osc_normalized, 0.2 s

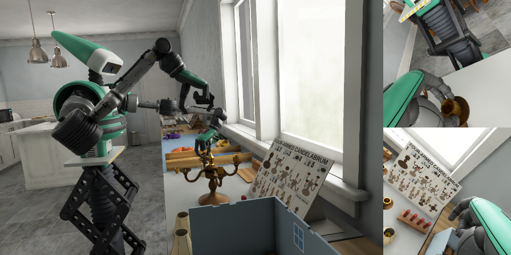R 436 -335 463, -1 0 -100, 98 18 -1, 40, tips 15 9 117, 15 85 118, 6 43 74, -10 40 66, -22 39 59. L 473 93 199, 0 3 -100, 94 35 1, 26, tips 16 -26 125, 24 -67 126, 6 -66 126, -10 -41 61, -21 -40 55. Base. Camera 396 -1133 538, 2 99 -16, 100 -3 -8

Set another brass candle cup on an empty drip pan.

[0.000, 0.000, 0.000, 0.000, 0.000, 0.000, 0.15, 0.000, 0.000, 0.000, 0.000, 0.000, 0.000, 0.000, 0.000, 0.000, 0.000, 0.000, 0.000, 0.000, 0.000, 0.000, -0.001, -0.001, -0.002, -0.006, 0.000, -0.006, 0.33, 0.000, 0.022, 0.000, 0.001, -0.024, -0.001, 0.000, -0.031, 0.001, 0.000, 0.000, 0.000, 0.002, -0.001, 0.008, 0.000, 0.000, 0.000]
